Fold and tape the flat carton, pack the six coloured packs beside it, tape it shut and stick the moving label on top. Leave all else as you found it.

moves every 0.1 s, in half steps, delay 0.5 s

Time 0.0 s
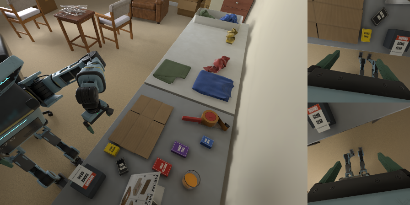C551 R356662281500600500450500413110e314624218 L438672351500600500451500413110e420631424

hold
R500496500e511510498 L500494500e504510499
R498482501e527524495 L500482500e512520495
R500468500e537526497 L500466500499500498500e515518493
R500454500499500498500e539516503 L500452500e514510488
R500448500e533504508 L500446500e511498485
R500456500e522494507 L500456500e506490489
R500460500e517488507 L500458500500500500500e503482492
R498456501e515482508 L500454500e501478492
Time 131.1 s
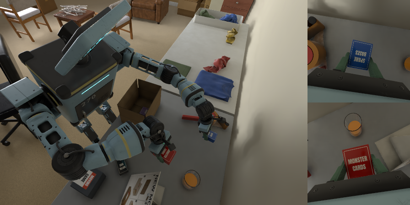C551 R521684319532593479445500416068e438630290 L588704357532593481449500414052e527652430

B499500501
B494503504
B484507510
B472512517
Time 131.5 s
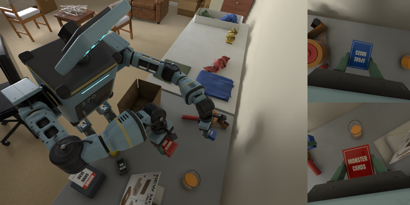C551 R521671322530593478441500419068e439623292 L588701357532593481449500414052e528649432

B461516523
B452519529
B445521533
B442522535
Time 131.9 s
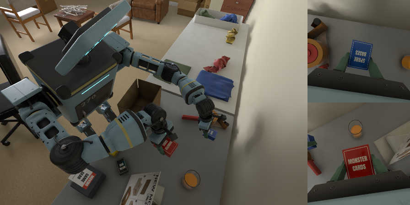C551 R521671323530593478442500419068e439623293 L588701358532593482450500414052e527649433

B441523536
B443522535
B447521533
B452519529
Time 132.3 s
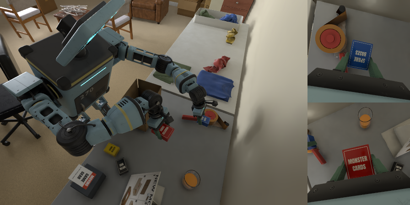C551 R517671345531593480447500415068e437623310 L581701385533593484455500410052e516649455

B461516524
B471511518
B482507511
hold
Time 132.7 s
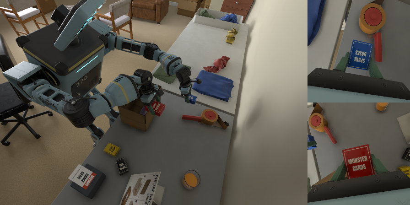C551 R507671381534593483457500410068e431623337 L566701427535593487465500406052e494649490

hold
hold
hold
hold
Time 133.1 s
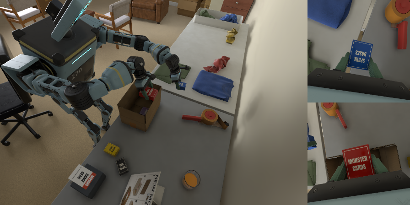C551 R497671405535593486464500407068e426623355 L553700456536593489472500404052e477649513

hold
hold
hold
hold
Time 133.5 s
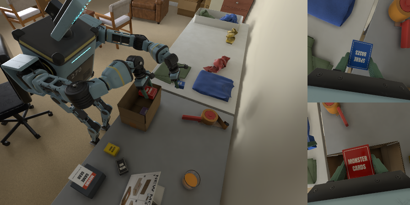C551 R497672406535593487464500407068e425623357 L552701457536593490473500404052e475649514

hold
R489526494
R481558487500502500500
R485584489
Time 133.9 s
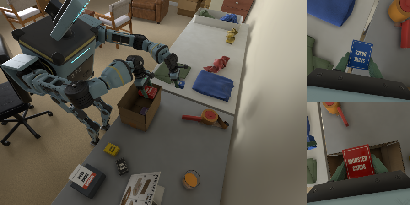C551 R497671406535593487464500407068e425623357 L552701458536593490473500404052e475649514

R493596495e498546494
R497604500e501550502
R501604502e502554506
R500606500e502556509
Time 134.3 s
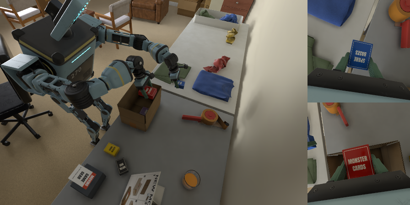C551 R496673406535593486464500407068e425624356 L552701458536593490473500404052e475649514

R500598500e499552511
R502592493e498548510
R503574497494498490514
R502528499
